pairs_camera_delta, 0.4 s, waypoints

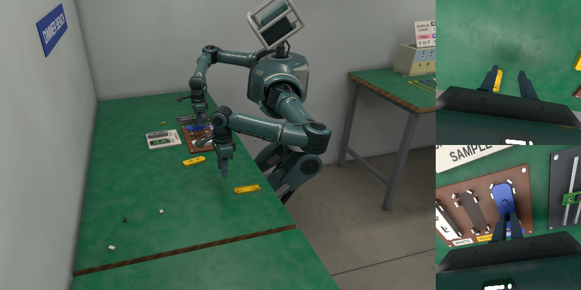R -92 -105 1618, 2 86 50, -26 -48 84, 10. L 17 89 1181, 2 87 50, -25 -48 84, 44. Base. Camera 1560, -2 -86 -50

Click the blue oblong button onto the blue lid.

R: position x=+0 y=+1 z=+1 grip=+15 | L: position x=+0 y=+0 z=+0 | base forward=+0 left=+0 turn_left=+0.0
